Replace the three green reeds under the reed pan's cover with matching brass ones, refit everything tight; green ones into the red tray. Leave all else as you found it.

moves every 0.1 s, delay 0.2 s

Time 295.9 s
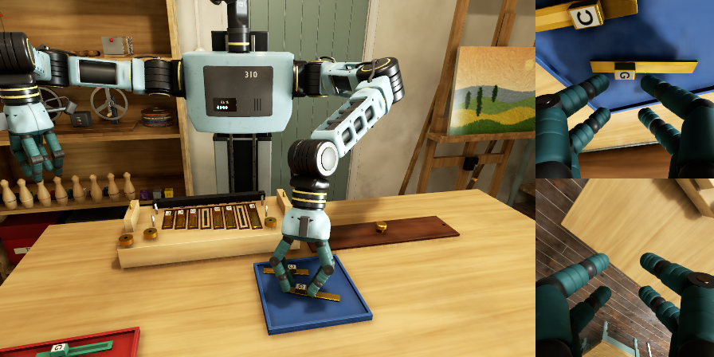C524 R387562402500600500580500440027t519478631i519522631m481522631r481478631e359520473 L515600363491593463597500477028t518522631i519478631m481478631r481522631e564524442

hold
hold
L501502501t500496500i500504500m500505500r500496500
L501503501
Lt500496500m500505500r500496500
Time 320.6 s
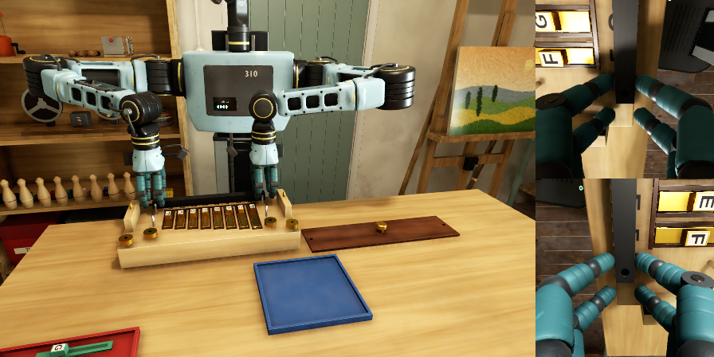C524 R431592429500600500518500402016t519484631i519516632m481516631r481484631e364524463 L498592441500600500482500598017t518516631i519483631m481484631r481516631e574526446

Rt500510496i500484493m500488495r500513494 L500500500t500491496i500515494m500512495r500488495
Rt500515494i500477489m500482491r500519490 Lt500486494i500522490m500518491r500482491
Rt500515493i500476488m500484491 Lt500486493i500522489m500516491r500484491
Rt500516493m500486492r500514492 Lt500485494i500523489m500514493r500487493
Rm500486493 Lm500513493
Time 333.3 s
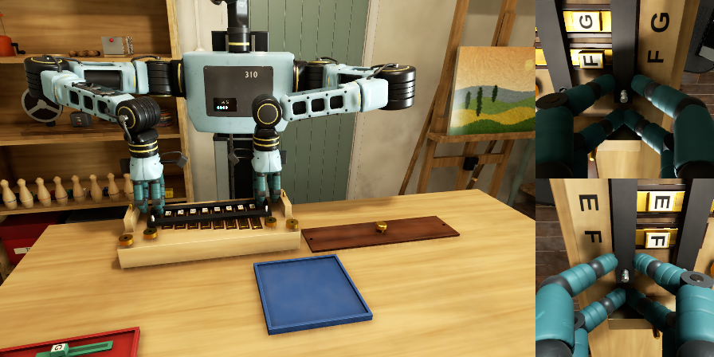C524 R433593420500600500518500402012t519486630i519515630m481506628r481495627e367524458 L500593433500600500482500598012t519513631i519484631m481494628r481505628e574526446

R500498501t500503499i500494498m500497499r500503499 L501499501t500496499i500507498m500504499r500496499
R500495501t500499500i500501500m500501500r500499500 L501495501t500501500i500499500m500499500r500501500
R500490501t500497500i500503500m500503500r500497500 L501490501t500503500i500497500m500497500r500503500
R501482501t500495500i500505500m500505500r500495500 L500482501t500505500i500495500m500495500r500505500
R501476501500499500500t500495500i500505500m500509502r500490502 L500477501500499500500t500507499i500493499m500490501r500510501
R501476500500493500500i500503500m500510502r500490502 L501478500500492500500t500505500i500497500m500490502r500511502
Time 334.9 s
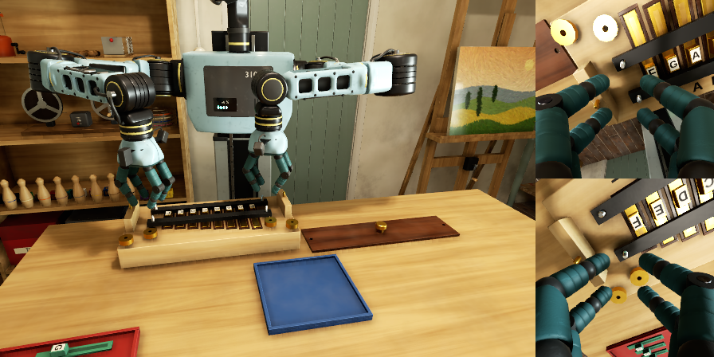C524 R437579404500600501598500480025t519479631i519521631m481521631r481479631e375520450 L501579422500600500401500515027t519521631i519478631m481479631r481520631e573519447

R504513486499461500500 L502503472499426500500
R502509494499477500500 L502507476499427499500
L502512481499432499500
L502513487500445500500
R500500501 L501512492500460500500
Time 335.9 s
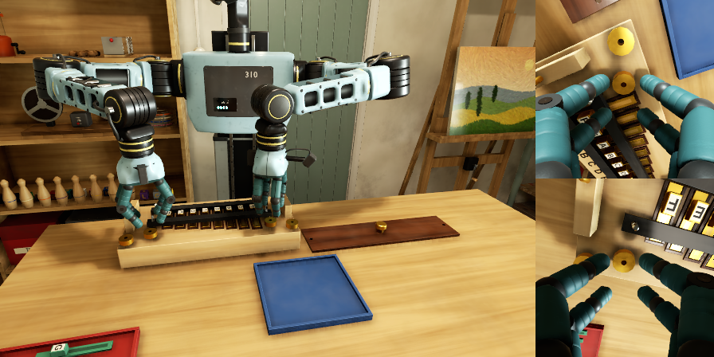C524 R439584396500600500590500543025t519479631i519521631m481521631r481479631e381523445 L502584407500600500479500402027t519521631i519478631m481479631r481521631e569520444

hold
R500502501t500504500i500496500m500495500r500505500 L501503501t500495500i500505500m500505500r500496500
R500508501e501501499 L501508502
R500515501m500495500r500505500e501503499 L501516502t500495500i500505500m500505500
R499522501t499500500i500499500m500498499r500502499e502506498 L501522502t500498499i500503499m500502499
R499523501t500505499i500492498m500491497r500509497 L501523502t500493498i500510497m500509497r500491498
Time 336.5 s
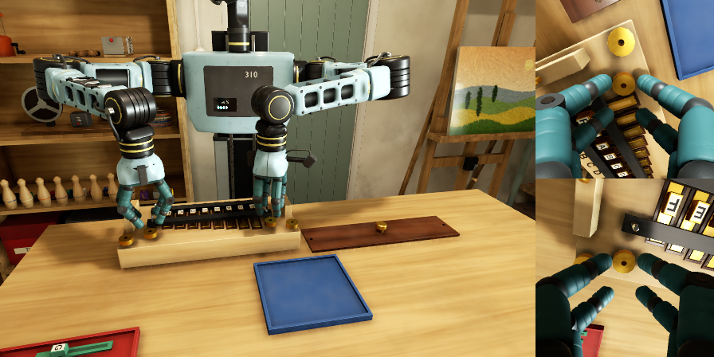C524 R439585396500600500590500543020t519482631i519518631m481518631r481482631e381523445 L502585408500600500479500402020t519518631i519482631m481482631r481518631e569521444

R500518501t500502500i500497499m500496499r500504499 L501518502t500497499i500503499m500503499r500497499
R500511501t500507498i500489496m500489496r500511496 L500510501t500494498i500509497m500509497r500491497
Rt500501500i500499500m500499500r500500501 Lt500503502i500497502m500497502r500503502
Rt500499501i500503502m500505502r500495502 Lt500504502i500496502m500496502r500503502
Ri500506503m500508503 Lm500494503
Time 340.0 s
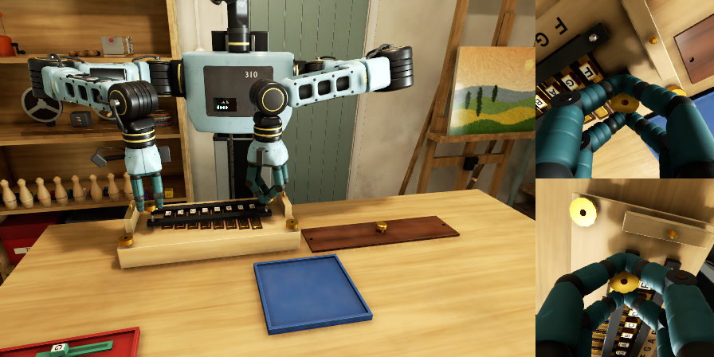C524 R437583406500600500452500588000t520498629i519504631m481502629r481496630e375523450 L500583418500600500596500473000t520501628i519495630m481498629r481504629e571516446

hold
hold
hold
Rt499509496i500483491m500486492r500515492
hold
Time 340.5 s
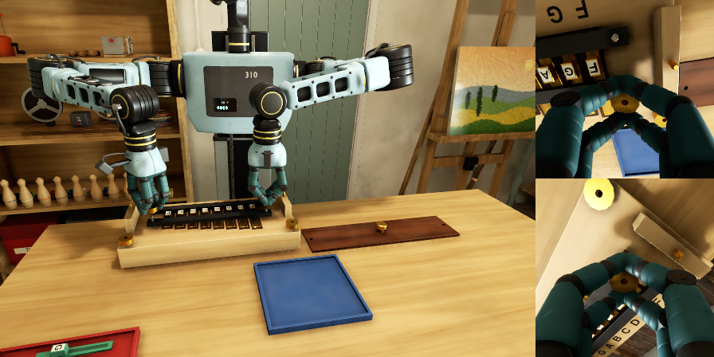C524 R437585407500600500427500569000t520498629i519504631m481502630r481496630e374523450 L500585419500600500600500502000t520501628i519495630m481498629r481504629e570516446

R500500501i500483490 L500501501
R501503501t499510495i500482489m500485491r500516491 L500504500
R501506501 L500507500
R501508501i500481489m500484491r500517490 L500508500i500522486
R501508501t499509495i500483490m500486492r500515491 L500508500
R500508501 L500508501
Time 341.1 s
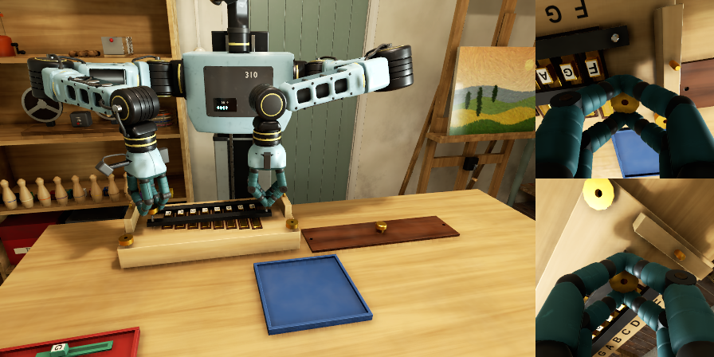C524 R437586407500600500427500569000t520498630i519504631m481502629r481496630e374524450 L500586418500600500600500502000t520501628i519495630m481498629r481505629e570516446

R500507501r500515492 L500507501
R500506501 L501506501
R501504500499513500500 L501504502500513500500
R501502500500536500500i500482490m500485492r500516491 L501502502500537500500
R501500500500559500500t499510495m500485491 L500501501500559500500
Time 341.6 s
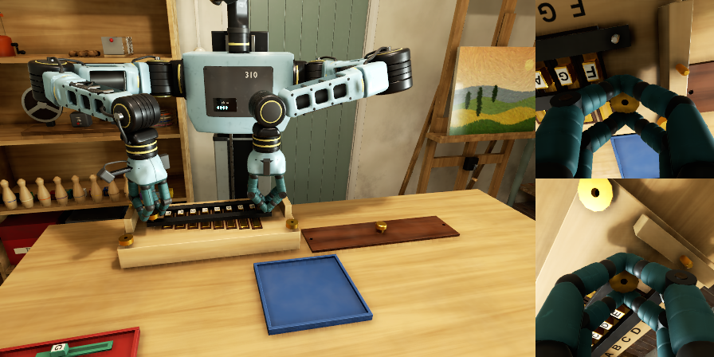C524 R437589407500600500427500569000t520498629i519504631m481502629r481496630e375525450 L500589418500600500600500502000t520501628i519495630m481498629r481505629e570518445

R501500500500572500500t499511494i500479487m500482489r500518489 L500501501500573500500
R501500500500578500500t499513493i500477486m500480488r500520488e501499499 L500501501500578500500e499503499
R500500500500579500500i500476485m500479487r500521487 L501501501500579501500
R500500500500579500500 L501501501500579501500
R500500501500579500500e500499500 L500501501500579500500
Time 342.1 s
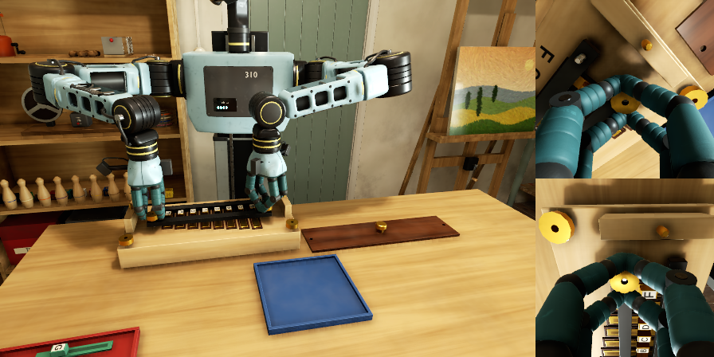C524 R437590407500600500493500600000t520498629i519504631m481502630r481496630e375526450 L500589419500600500575500433000t520501628i519494630m481498629r481505629e570519445

R500500501500579500500 L500501501499579500500
R500500501500579500500 L500501501499580500500
R500500501500579500500e501499499 L500501501500580500500t499490495e501502500
R500500501500579500500 L500501501500580500500
R500500501500579500500 L500501501500579500500
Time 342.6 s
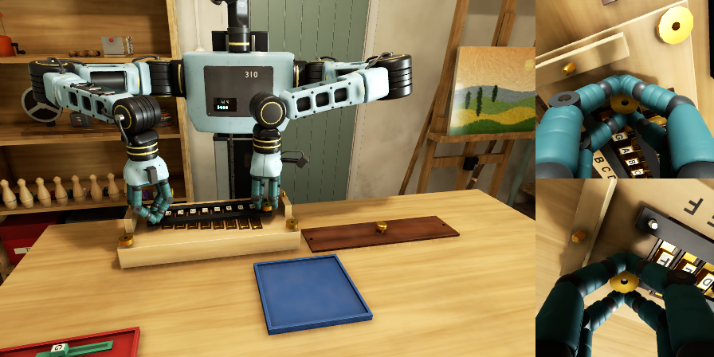C524 R437590407500600500587500550000t520498629i519504631m481502630r481497630e375525450 L500589419500600500473500404000t520500627i519493631m481499629r481506629e570521445

R500500501500579500500e501500499 L500501501500579500500
R500500501500579500500 L501500501499579501500i500525485
R500500501500579500500e500498500 L500500501499579501500
R501500501499579500500 L500500501500579501500
R501499501499579500500 L500501500500579500500r500479488e498502499
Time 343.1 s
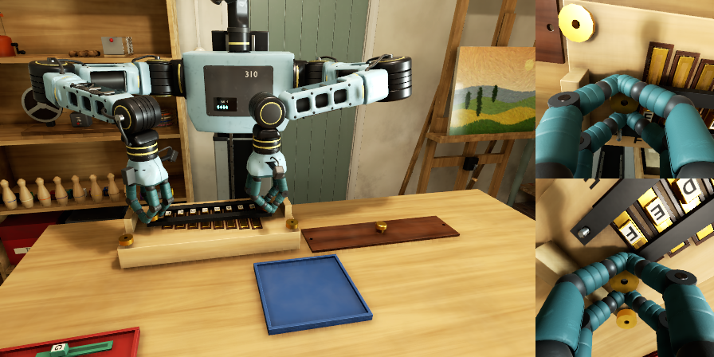C524 R437590407500600500583500444000t520498629i519504631m481502630r481497630e375525450 L500590419500600500402500482000t520499627i519493631m481499629r481506629e570522445

R501499501499578500500 L500500500500579500500m500519488
R501499501500578499500e500499500 L500500500499579500500
R501500501500579499500 L500500500500579501500
R501499501500579500500e500497500 L500500500500579501500
R501499501500579500500 L500500500500579501500
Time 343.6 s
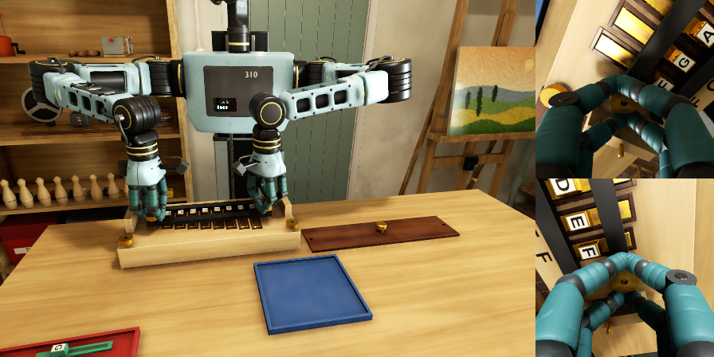C524 R437590407500600500486500401000t520498629i519504631m481502630r481497630e375525450 L500590419500600500440500580000t520499627i519492632m481499629r481506629e571522445

R501499501500579500500 L500500500500579500500
R501499501500566500500e500498500 L500500501499566500500
R501499501500542500500 L499500501500543500500t499492496
hold
Rt499511494i500479487m500482489r500518489
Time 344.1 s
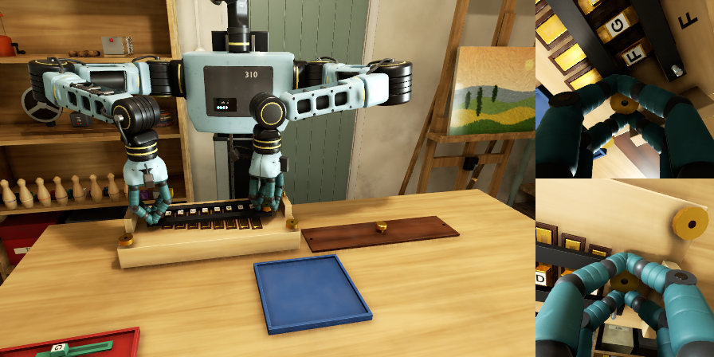C524 R437590407500600500406500467000t520498629i519504631m481502630r481497630e375525450 L500590419500600500544500590000t520499627i519492632m481499629r481507630e571524445

Rt499513493i500476486m500479487r500520488
Ri500475485m500478486r500521487
Ri500476485m500479486
R501499500499498500500t499507495i500483489m500486491r500514491 L500499501500497500500t499497499i500520489m500510494r500484491
R501498500499492500500t499496500i500498496m500500498r500500498 L500498501500492500500t499508502i500506495m500496500r500496497
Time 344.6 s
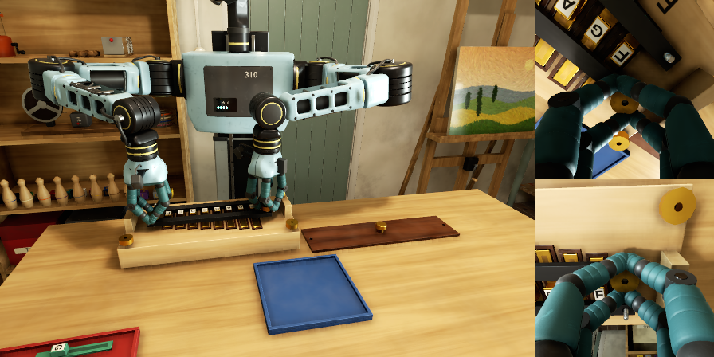C524 R437590407500600500401500483000t520498629i519505631m481503630r481497630e375524450 L500590418500600500559500581000t520499627i519491632m481501628r481507631e571524445

R501498500500471500500t499488502i500508499m500511501r500490501 L500498501500471500500t499515504i500496498m500486503r500506500e500497500
R501497500500449500500t499487503i500511501m500513502r500488502 L500498502500449500500t499514504i500492500m500486503r500507501
R501497501500432500500t499488502i500511501m500514502r500488502 L500498502500432500500t499512502i500491501m500486503r500509501
R500499501500424500500t499496501i500506501m500510502r500493502 L500500501500425500500t500505501i500495501m500490502r500505501e499496500
R500500501500422500500i500502500m500504500r500498500e500500500 L500500500500422500500t500501500i500498500m500497501r500502500
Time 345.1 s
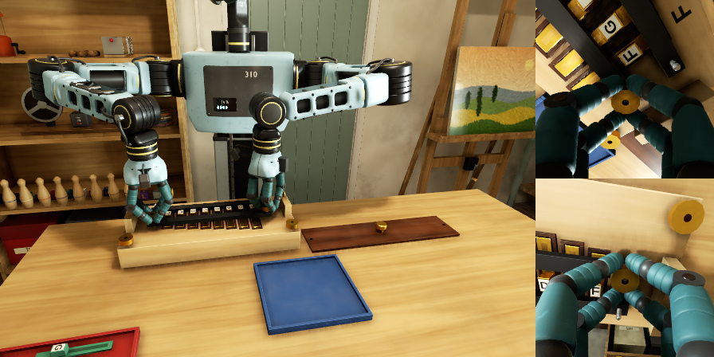C524 R437589407500600500409500459005t519489631i519510630m481509630r481490630e375524450 L500589418500600500537500593005t519511630i519490630m481491630r481511630e571523445

R500500501500421500500t500501500i500499500m500499500r500501500 L501500501500421500500
R500499501500422500500 L501499501500421500500m500502500
R500499501500422500500e501500499 L501499502500422500500t500499500i500501500
R500499501500422500500 L500499501500422499500
R500499501500421500500m500499500 L500500501500422499500
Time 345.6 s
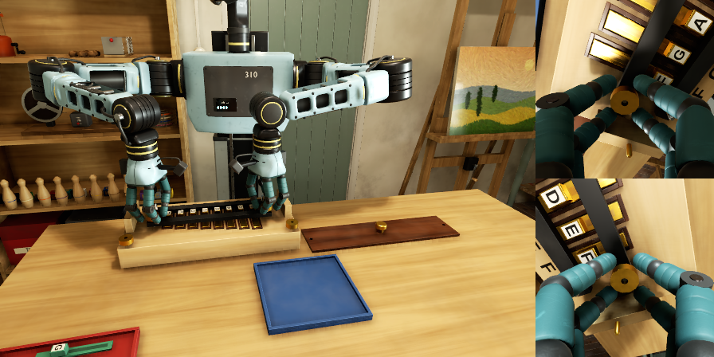C524 R437589407500600500494500400014t518485631i519515631m481516631r481485631e375525450 L500589419500600500435499576014t519515631i519485631m481485631r481515631e571522445

R500500501500421500500e501501499 L500500501500421499500
R501500501500422500500 L500500501500421500500
R501500501500422500500 L500499501500421500500
R501499501499422500500e501500499 L501499501500422500500e498496500
R500499501499421500500 L501499501500422500500
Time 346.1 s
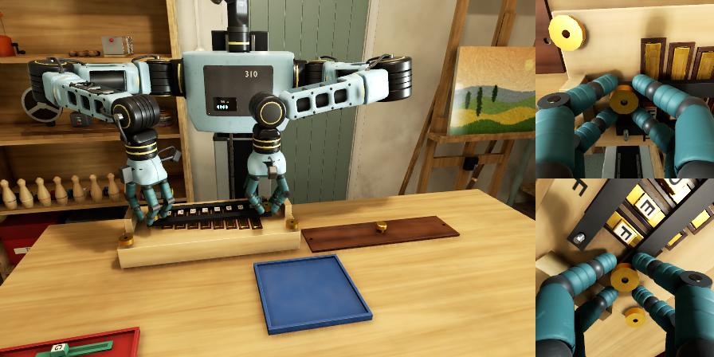C524 R437589407500600500587500450013t519485631i519515631m481515631r481485631e374525450 L500589419500600500403500475013t519515631i519486631m481486631r481515631e571521445

R500499501499421500500 L501500501500422500500
R500499501500421501500e501500499 L500500501500422500500
R501500501500422501500 L500500501500422500500
R501500501500422501500 L500499501500421500500
R501500501500422500500e501500499 L501499501501421500500e496495499
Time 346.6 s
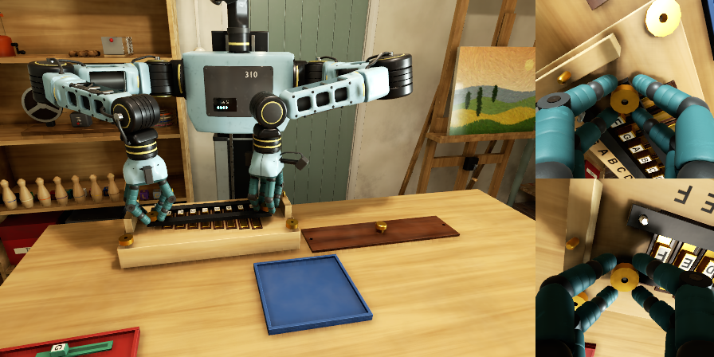C524 R437589407501600500583500556013t519485631i519515631m481515631r481485631e374526450 L500589419499600500479500402013t519515631i519486631m481486631r481515631e571520445

R500500501500422500500 L501500501501421500500
R500501501500426500500 L500501501501426500500
R500501501500446500500 L500502501500446500500
hold
R500500501499489500500
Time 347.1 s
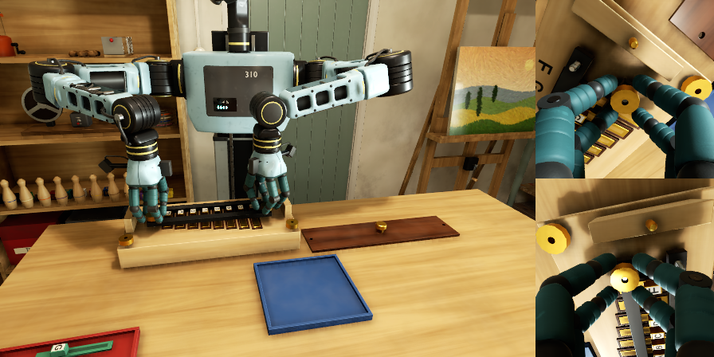C524 R437589407500600500488500599013t519485631i519515631m481515631r481485631e375526450 L500589419500600500578500438013t519515631i519486631m481486631r481515631e570518445

L501499501500497500500
hold
R500499501500500500500
L500500501
hold
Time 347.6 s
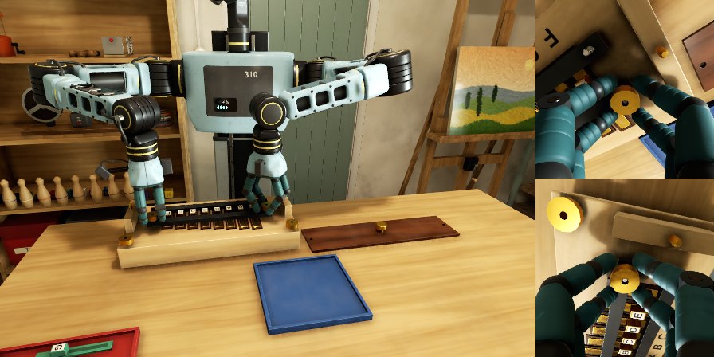C524 R437590407500600500463500593013t519485631i519515631m481515631r481485631e374526450 L500590419500600500592500460013t519515631i519486631m481486631r481515631e570518445

R501499501500501500500t500506500i500495500m500495500r500505500 L500500501500501500500t500495500i500504500m500506500r500496500
R501499501500503500500 L500500501500503500500
R501499501500505500500t500506500m500495500r500505500 L501499501500505500500t500495500i500504500m500506500r500496500
R500500501500506500500t500506500i500495500m500495500r500505500 L501499501500506500500t500495500i500504500m500506500r500495500
R500500501500506500500t500506499i500495500m500495500r500505500 L501499501500506500500t500495500i500504500m500505500
R500500501500506500500i500498500m500495500r500505500 L500500501500506500500t500495499i500504500r500495500
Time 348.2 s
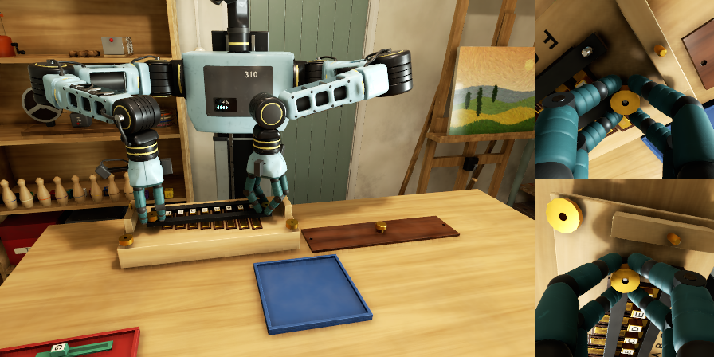C524 R437590407500600500466500594003t519491632i519510631m481510631r481490631e374526450 L500590418500600500590500457004t519510631i519490631m481491631r481511631e570518445

R501499501500518500500t500506497i500493496m500492496r500508496e501498499 L500500501500518500500i500505500r500495500
R501499501500539500500t500510495i500486493m500486493r500514493 L500500501500540500500t500495498i500505498m500507497r500495498
R501499501500559500500t500513494i500481491m500481490r500518490e503496498 L500500501500560500500t500489495i500515492m500517491r500485492
R501499501500571500500t500512494i500483491m500483491r500517491 L500500501500571500500t500484491i500523486m500525485r500477486e501503500
R500499501500576500500t499512494i500482490m500482490r500517490 L500499501499575500500t499483491i500525485m500526484r500476485
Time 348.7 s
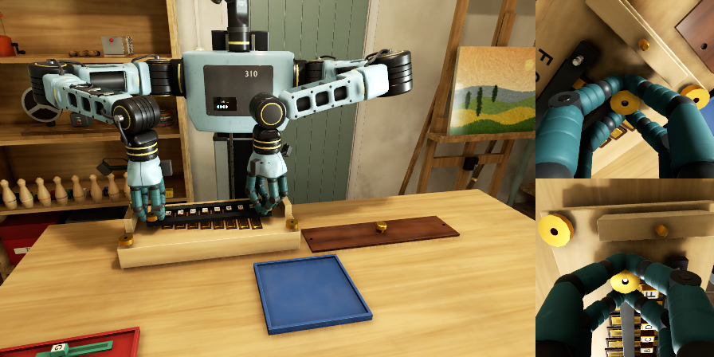C524 R437590407500600500494500600000t519497630i519505630m481504630r481497629e374526450 L500590419500600500574500433000t519505631i519492631m481495632r481508631e570519445

R500499501500577500500t499513493i500480488m500480488r500519489 L500499501499577501500m500525484
R500499501500577500500t499514492i500478487m500479487r500520488 L500499501499577501500t499487493
R501499501500577500500 L500499501500578500500i500523486
R501499501500578500500r500520487e502499499 L500499501500577500500e499502499
R501499501500578500500 L500499501500577500500
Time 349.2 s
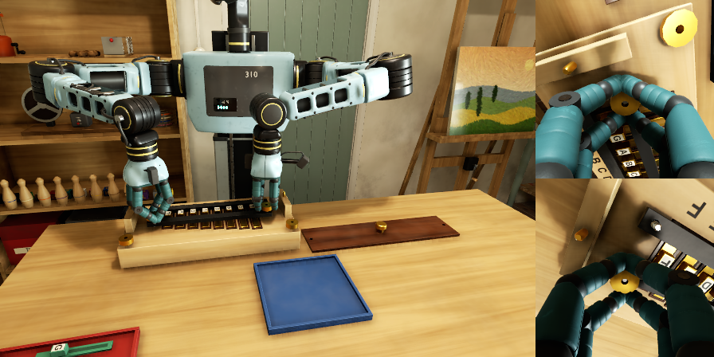C524 R437590407500600500584500554000t520497630i519504630m481503630r481498629e374525450 L500590419500600500478500403000t519501629i519494631m481496631r481507631e570520445

R501499501500577500500 L500499501499577501500
R501499501500577500500e501499499 L500499501499578501500
R501499501500577500500 L500499501499578501500
R501499501500578500500 L500499501500577500500
R501499501499578500500e500498500 L500499501500577500500
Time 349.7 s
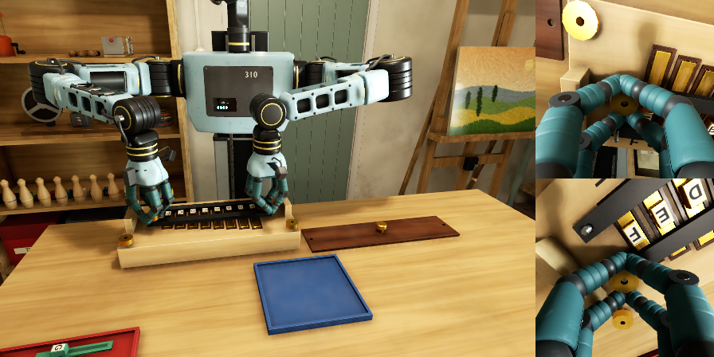C524 R437590407500600500587500450000t520497630i519504630m481503630r481498629e375525450 L500590419500600500403500475000t519500629i519493631m481496631r481507631e571522445

R501499501499577500500 L500499501500577500500e498501499
R501499501499577500500 L500499501500577501500
R501499501500577499500 L500499501500577501500
R501499501500577499500e500500500 L500499501500578501500
R501499501500577500500 L500498500499578500500r500477486
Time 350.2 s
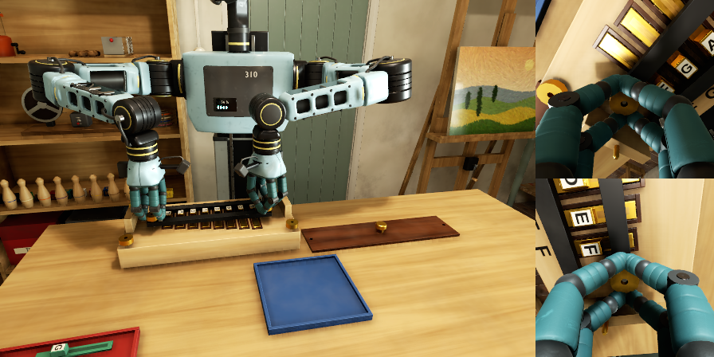C524 R437590407500600500495500400000t520497630i519504630m481504630r481498629e375525450 L500590419500600500433500575000t519500629i519492631m481498630r481506630e571522445

R501498501500577500500m500478486 L500498500499578500500
R501498501500578500500e502498499 L500499501500577500500e499500499
R501499501499578500500 L500499501500577500500m500522486
R501499501500578500500 L500499501500577500500
R501498500500564500500 L500499501500564500500
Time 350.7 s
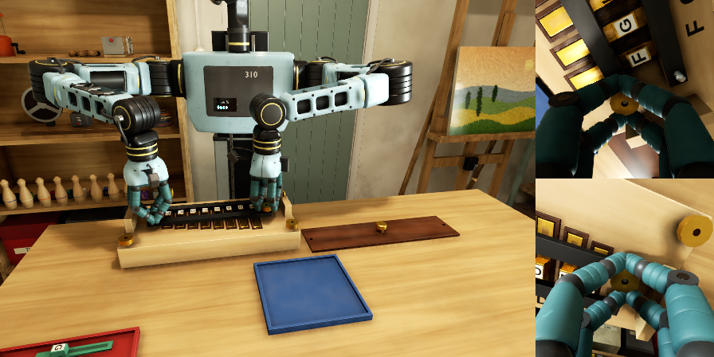C524 R437590407500600500409500459000t520497630i519504630m481504630r481498629e375525450 L500590419500600500536500593000t519499628i519493631m481499630r481506631e571524445

R500498500500541500500 L500499501500541500500i500525485
hold
Lt499492495i500522488m500518489r500479488
Lt499494497i500518491m500515492r500483491
Li500518490
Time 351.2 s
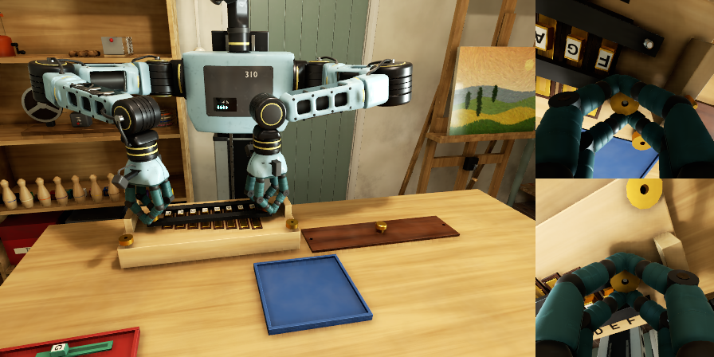C524 R437590407500600500403500526000t520498630i519504630m481504630r481498629e375525450 L500590418500600500587500550000t519499628i519493631m481499630r481507631e571524445

Ri500479487m500478486r500519488 Lm500514492
R500498501500498500500t499508495i500485491m500485491r500512492 L500498501500498500500t499499499i500512494m500508495r500488494
R500497501500492500500t499497499i500499498m500499498r500499499e500496500 L500497501500493500500t499508501i500501498m500496499r500499498
R500497501500471500500t499489501i500509501m500509501r500489502 L500497501500472500500t499514502i500493500m500487501r500507500
R501496501499449500500t499487502i500512502m500512502r500487502 L501497502500450500500t499514503i500491501m500486502r500508501
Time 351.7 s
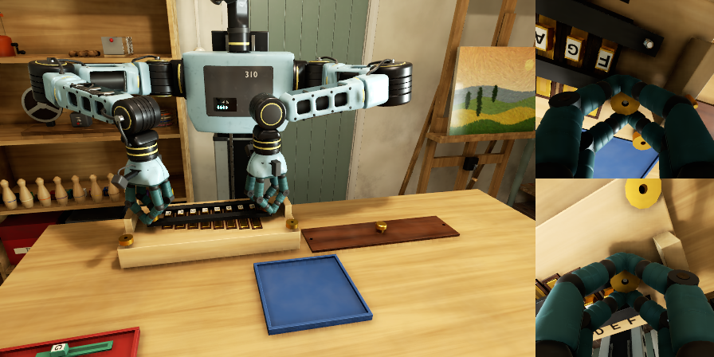C524 R437590407500600500403500525000t520497629i519504630m481504630r481498629e375525450 L500590418500600500586500550000t519501629i519494631m481499630r481507631e571524445

R501497501499432500500t499488502i500511502m500513502r500488502 L501498502500432500500t499511502i500490501m500487502r500508501e499496500
R500499501500425500500t499496501m500509501r500493501e500500500 L501499501500425500500t500504501i500495501m500493501
R500500500500422500500i500501500m500503500r500498500 L500500500500423500500t501500500i500499500m500498500r500501500
R500499500500422500500t500502500m500499500r500501500 L500499501500422500500t500498500m500501500
R501499501500422500500e501500499 L501500501500422500500
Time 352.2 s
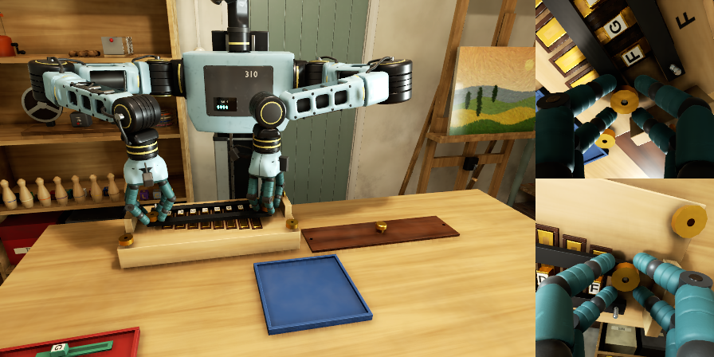C524 R437589407500600500413500451016t518484631i519516631m481517631r481484631e374525450 L500589419500600500527500596016t518516631i519485631m481484631r481515631e571523445

R501499501500422501500m500498500 L501499501500422500500
R501500501500422500500 L501500501500422500500
R500500501500422500500e501500499 L500499501500422500500e499497500
R500500501500422500500 L500500501500422500500
R500499501500422500500 L500499501500422500500
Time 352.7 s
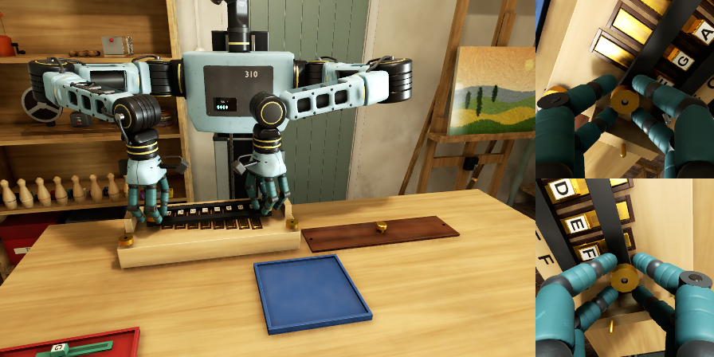C524 R437589407500600500505500400013t518486631i519515631m481515631r481485631e375525450 L500589418500600500426500568013t518514631i519485631m481485631r481515631e571522445

R500499501500421500500e501501499 L500499502500422500500
R500499501500421500500 L501499501500421500500
R500499501500422500500 L501500501500421500500e499495500
R501499501500422500500 L500500501500421500500
R501500501500422500500e501500499 L500500501501422499500
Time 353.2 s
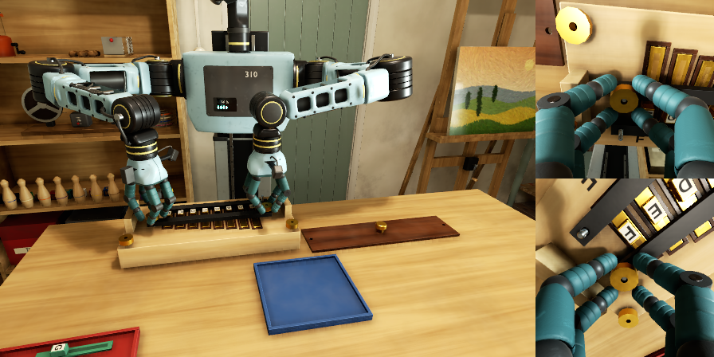C524 R437589407500600500592500461013t518486631i519515631m481515631r481485631e375525450 L500589419500600500407499464013t518514631i519485631m481485631r481515631e571521445

R500500501499422500500 L500499501501422500500
R500499501499422500500 L501499501500422500500
R500499501499422501500e500499500 L501499501500422500500
R501499501500421501500 L500500501500422500500e499496500
R501500501500421501500 L500500501500422500500
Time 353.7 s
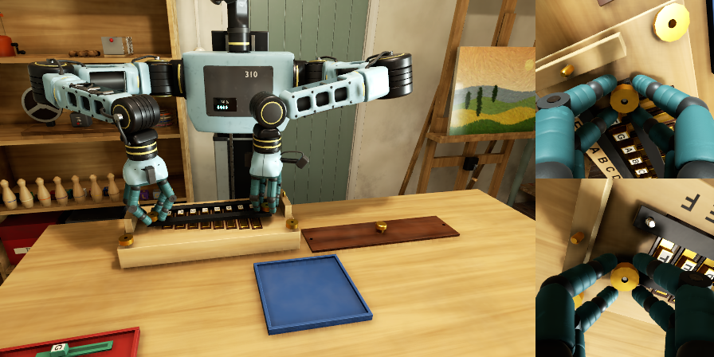C524 R437589407501600500577500564013t518486631i519515631m481515631r481485631e374526450 L500589419500600500491500400013t518514631i519485631m481485631r481515631e571520445

R501500501500422500500 L500500501501422500500
R500501501500426500500 L500501501501426500500
R500501501500447500500e500499500 L500501501501446500500
R500501501500470500500 L501501501500470500500e499497500
L501500501
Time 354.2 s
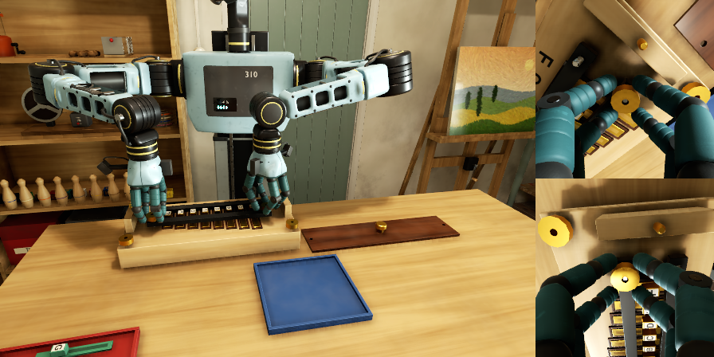C524 R437590407500600500479500598013t518486631i519515631m481515631r481485631e375526450 L500590419500600500584500445013t518514631i519485631m481485631r481515631e570519445

hold
hold
R500499501
R500499501499501500500t500505500i500495500m500494500r500505500 L500499501500501500500t500494500i500505500m500506500r500495500
R500499501499503500500 L500499501500503500500
R500499501500505500500t500505500i500495500m500494500r500505500 L500499501500505500500t500494500i500505500m500506500r500495500
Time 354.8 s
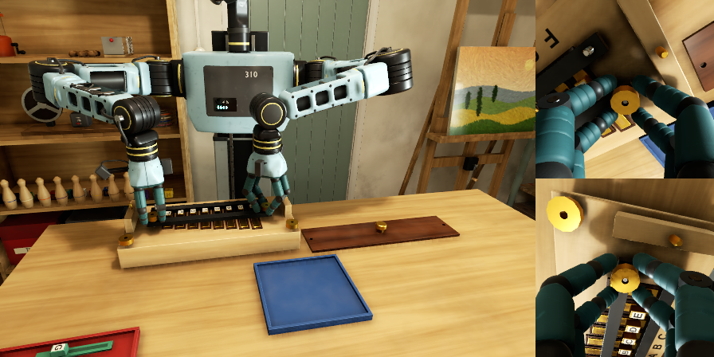C524 R437590407500600500462500593013t518486631i519515631m481515631r481485631e375525450 L500590419500600500592500460013t518514631i519485631m481486631r481515631e570518445

R500499501500506500500t500505500i500494500m500494500r500505500 L500500501500506500500t500499500i500505500m500506500r500495500
R501499501500506500500t500505500i500494500m500494500r500505500 L500500501500506500500t500500499i500505500m500501500r500495500
R501500501500506500500t500501500i500494500m500499500r500506500 L500500501500506500500t500497499i500501500m500502499r500498500
R501500501500518500500t500506497i500491496m500490495r500509496 L501500501500518500500t500490496i500509495m500511495r500490495
R500500501500540500500t500512493i500483490m500481489r500516491 L501500501500539500500t500484493i500518490m500520489r500481489
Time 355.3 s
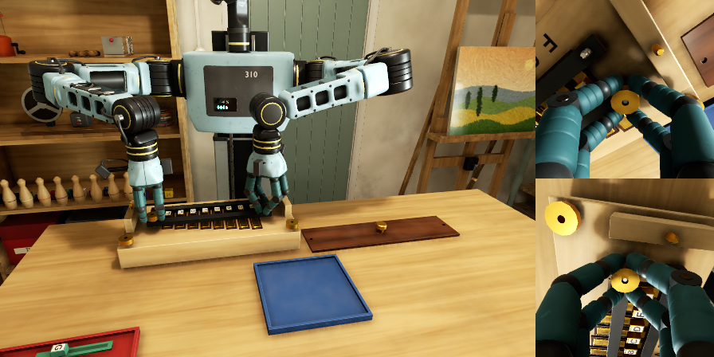C524 R437590407500600500469500595000t519493632i519508632m481508632r481492632e375525450 L500590419500600500589500454003t518510632i519491632m481491632r481509632e570518445

R500499501500560500500m500480489r500515491 L500500501499559500500t500482491i500524485m500525485r500475485
R500499501500572500500t500512494i500483490r500516490e500500500 L500499501499571500500i500522487
R501499501500575500500t500512494i500481489m500479488r500518489 L500498501499576500500r500481488
R501499501500577500500t500514492i500479487m500477486r500520487 L500498501500577500500e501501500
R501498501500577500500t500515492i500478486m500476485r500521487 L500498501500577500500
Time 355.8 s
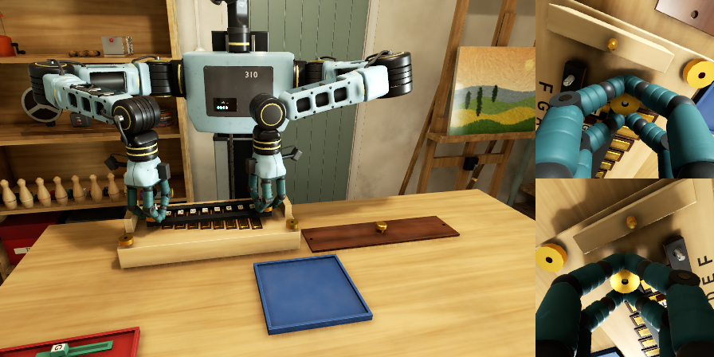C524 R437590407500600500534500594000t519494630i519506630m481506631r481495630e374526450 L500590419500600500542500409000t519502629i519497629m481497629r481503629e570519445

R501498501500577500500 L500498501500577500500
R500498501500577500500e500498500 L500498501500577500500
R500498501500577500500 L500498501500578501500
R500498501500578500500 L500498501500578501500
R500498501500578500500e501499499 L500498501499577501500e500501500
